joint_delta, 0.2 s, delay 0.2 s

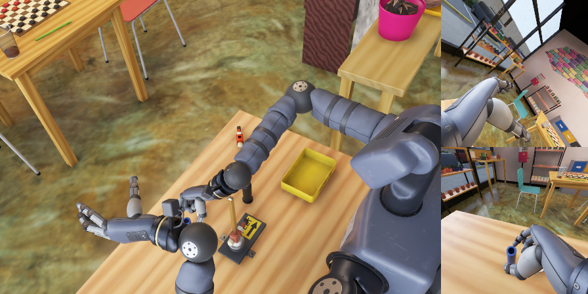R joints 87 14 -96 101 42 -59 117, 533 140 69, 2 56 -83, 100 -4 -1, 27, tips 15 17 124, 15 74 126, 6 44 66, -10 41 59, -22 40 54. L joints 52 47 -11 132 20 -88 127, 556 298 401, 90 -44 -4, -44 -90 2, 96, tips 15 12 123, 21 -106 124, 4 -106 125, -13 -107 122, -28 -104 102. Torso joints 514. Camera 53 530 1082, 41 -50 -76, -84 -54 -10

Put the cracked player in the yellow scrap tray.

R535537528573537457504505t500498500i500505500m500499508r500498506l500500504 L491501501504496503502500 T504
